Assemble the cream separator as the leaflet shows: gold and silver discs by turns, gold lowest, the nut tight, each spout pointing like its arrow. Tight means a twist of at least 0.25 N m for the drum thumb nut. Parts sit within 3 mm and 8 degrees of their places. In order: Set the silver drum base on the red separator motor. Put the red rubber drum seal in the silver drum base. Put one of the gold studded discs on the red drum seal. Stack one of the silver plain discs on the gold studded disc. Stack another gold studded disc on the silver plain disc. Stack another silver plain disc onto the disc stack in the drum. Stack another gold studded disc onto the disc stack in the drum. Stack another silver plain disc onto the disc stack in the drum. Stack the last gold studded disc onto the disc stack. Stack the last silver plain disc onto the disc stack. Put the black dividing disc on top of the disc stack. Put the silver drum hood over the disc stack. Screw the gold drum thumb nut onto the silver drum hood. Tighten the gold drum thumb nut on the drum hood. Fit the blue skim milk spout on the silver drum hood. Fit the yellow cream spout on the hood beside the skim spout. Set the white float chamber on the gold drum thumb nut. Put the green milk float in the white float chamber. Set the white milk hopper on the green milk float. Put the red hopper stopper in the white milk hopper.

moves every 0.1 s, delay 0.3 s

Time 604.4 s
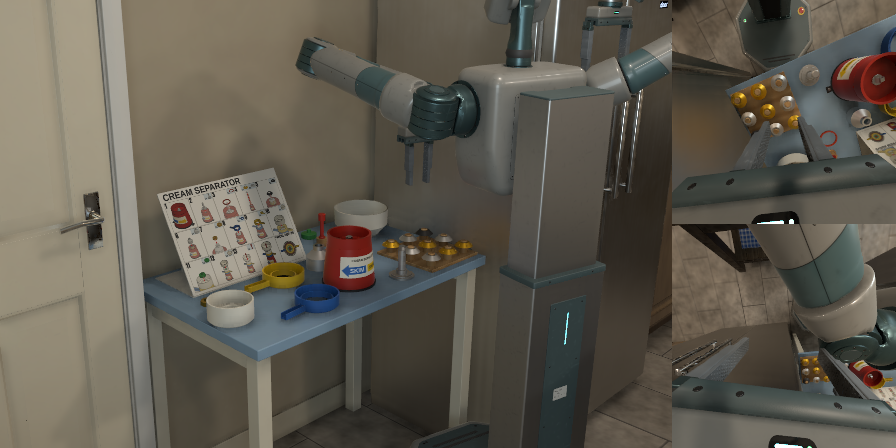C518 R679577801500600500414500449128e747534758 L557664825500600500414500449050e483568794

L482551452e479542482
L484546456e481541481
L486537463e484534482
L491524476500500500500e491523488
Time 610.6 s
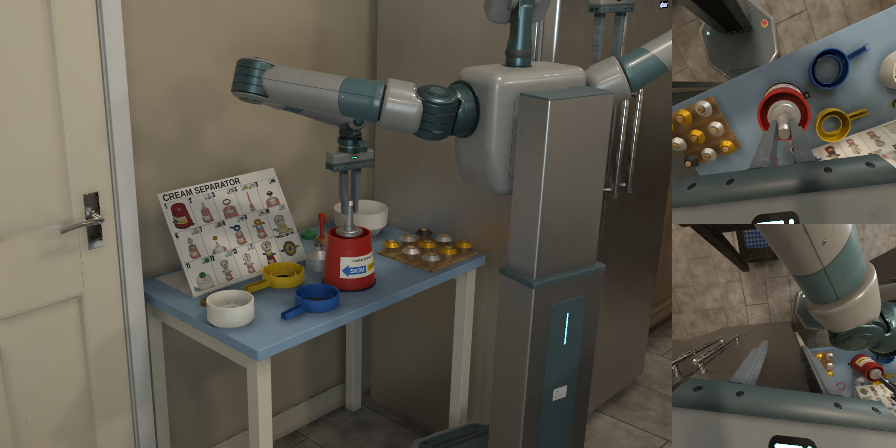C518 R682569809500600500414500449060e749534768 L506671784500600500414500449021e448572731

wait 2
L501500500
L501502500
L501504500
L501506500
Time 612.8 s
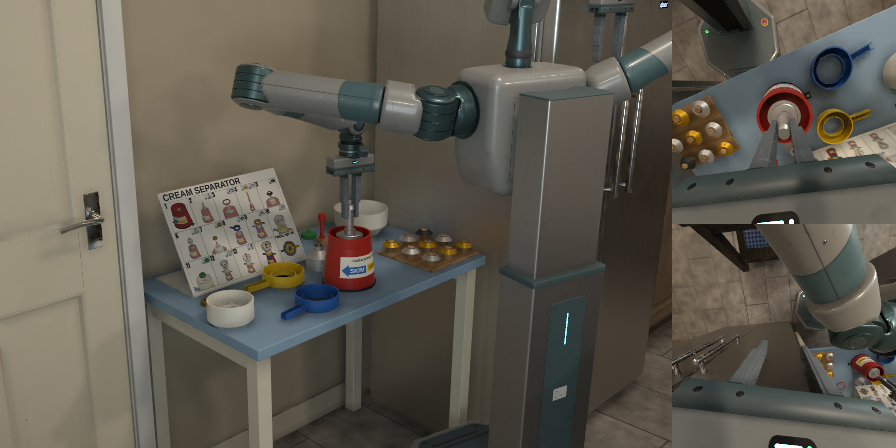C518 R682569809500600500414500449060e749535768 L507675784500600499416499446021e448576732

L501501499501477500500
L501499499500503500500
hold
hold
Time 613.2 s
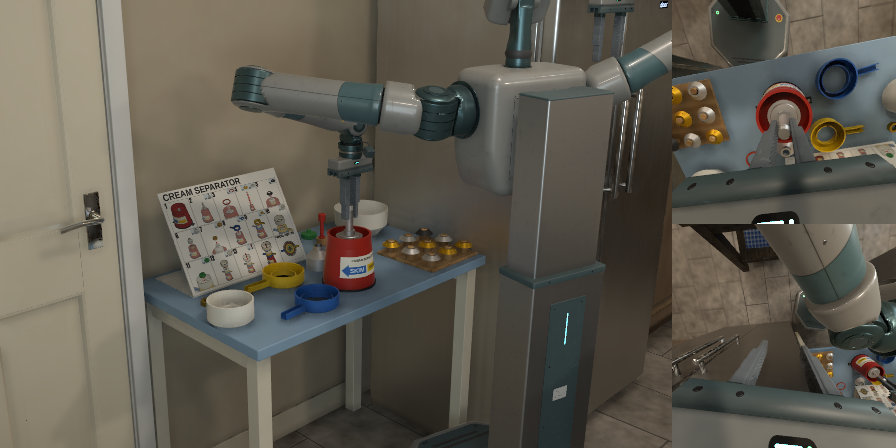C518 R682569809500600500414500449060e749535768 L506675784499600500429499429022e448577732

L500498499
hold
hold
L501501499
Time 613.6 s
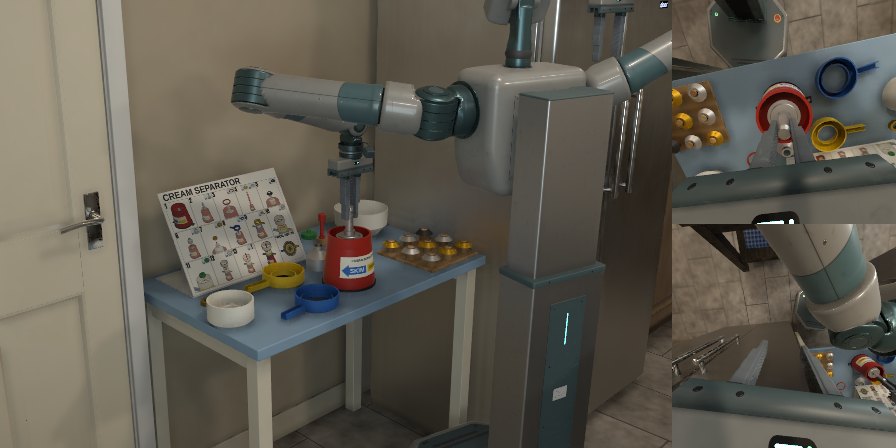C518 R682570810500600500414500449060e749535769 L507676784499600499425499434022e448578732

L501503500
L501505500
L501505500
L501505499e501501503
L501505499
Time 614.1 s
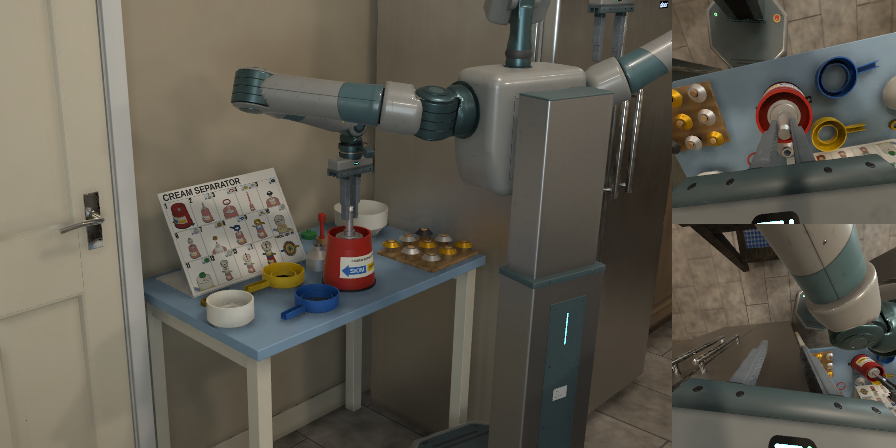C518 R682569809500600500414500449060e749535768 L507676784499600500425499434021e448578732

hold
L501501499
L501499499
hold
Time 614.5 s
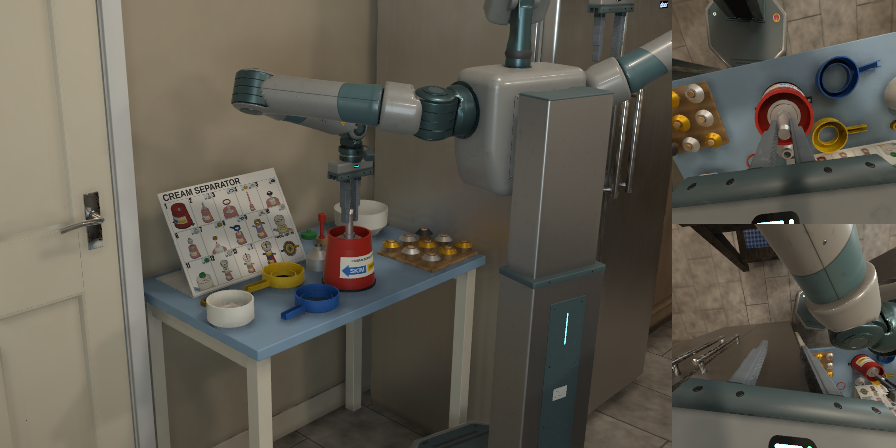C518 R682569810500600500414500449060e749535768 L507678784499600499425499434022e448579733

hold
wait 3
L501499500500500500524
hold
hold
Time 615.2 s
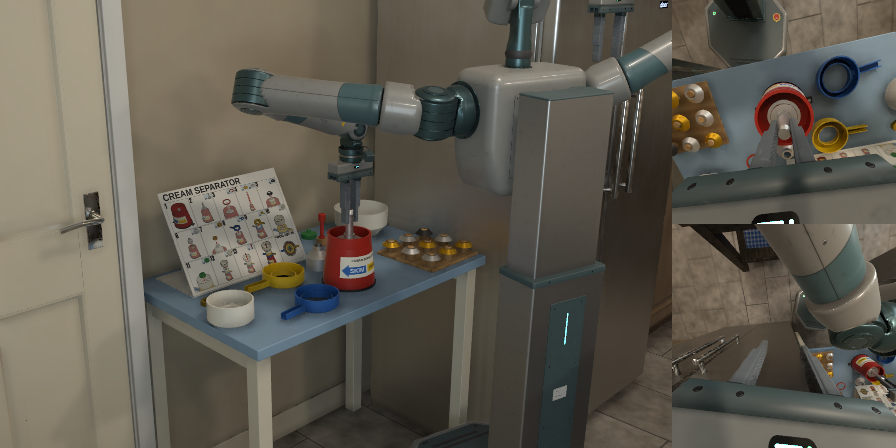C518 R682569810500600500414500449060e749535768 L507678784499600499425499434021e448579733

hold
L500496499
L500484499
L500471500
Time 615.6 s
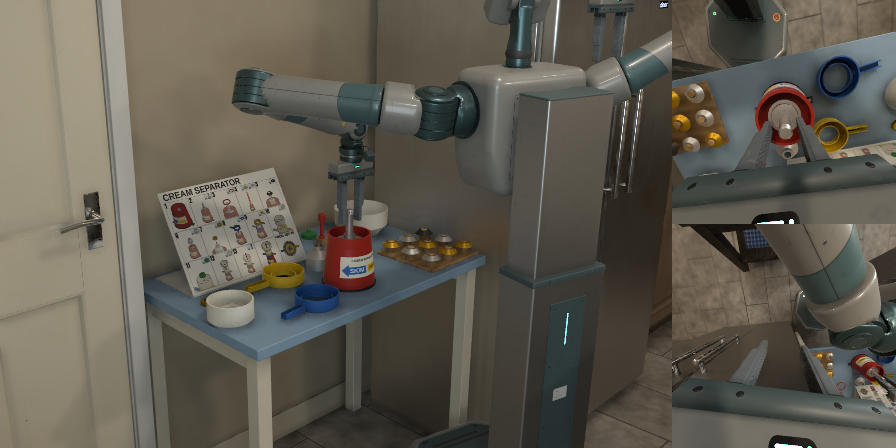C518 R683570810500600500414500449060e749535768 L507678784499600499425499434045e448579734

L500459504500501500500
L500459512500502500479
L500473528500504500500e506480518
L500493543500504499500e509488535
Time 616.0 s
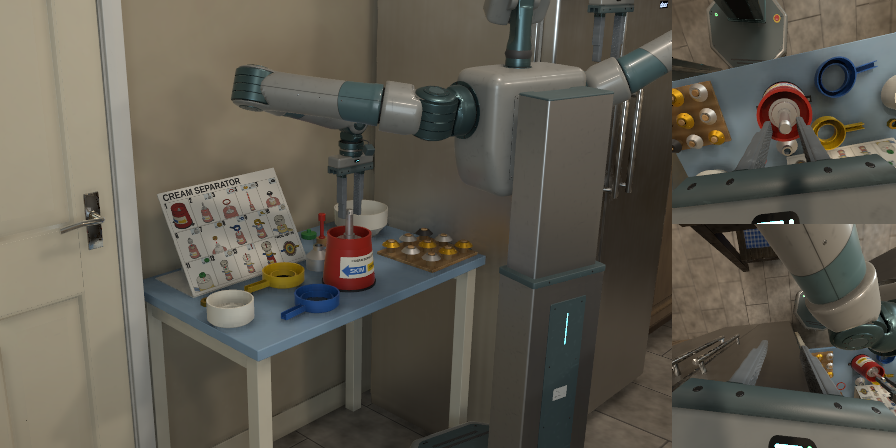C518 R682569810500600500414500449060e749535768 L507673784499600500425499434045e448577732

L500513553500505500500e511502549
L500526557500504500500e512511553
L500535557500504500500e513519553
L499540555501504500500e514523549
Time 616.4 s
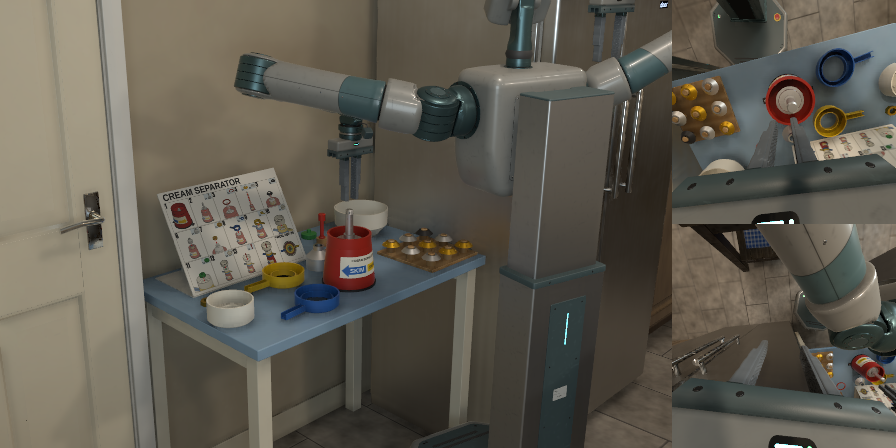C518 R683569809500600500414500449060e749535768 L507665794499600500423499437024e450570736

L499543553501504500500e517527549
L499544551
L500546551501503500500
L499547550501503500500
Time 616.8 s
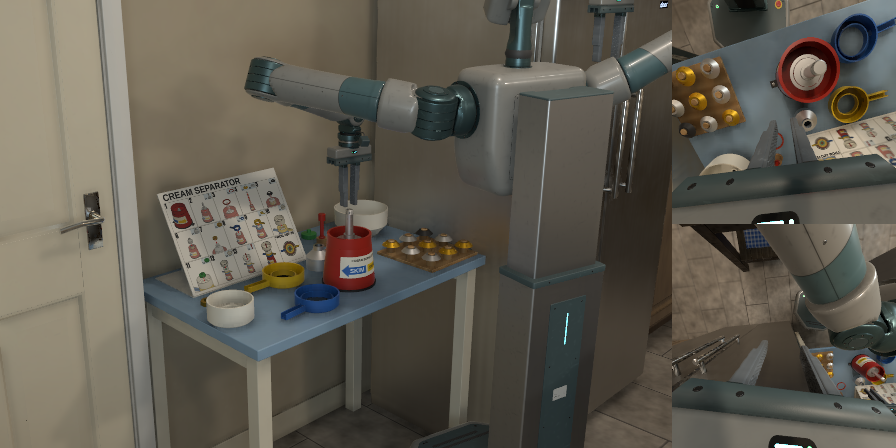C518 R683570810500600500414500449060e749535768 L506678816500600499419499441024e455577758

L499549549501503500500
L499550547502504501500
L500552545502504501500
L500551541502504501500e527537532
